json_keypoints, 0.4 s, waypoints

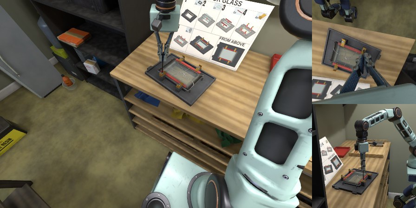R 401 381 1031, 0 -1 -100, -42 91 0, 4. Base. Head 30 58. Camera -20 170 1392, 46 27 -85, 51 -86 0
{"arm": {"points": [401.6, 382.1, 1150.8, 406.1, 370.4, 1030.8, 395.9, 392.1, 1030.7]}, "base": [0.0, 0.0, 0.000], "head": [0.530, 1.014]}

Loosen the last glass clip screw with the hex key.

{"arm": {"points": [402.5, 383.6, 1151.4, 397.8, 373.6, 1031.5, 406.5, 391.6, 1031.3]}, "base": [0.0, -0.1, 0.000]}
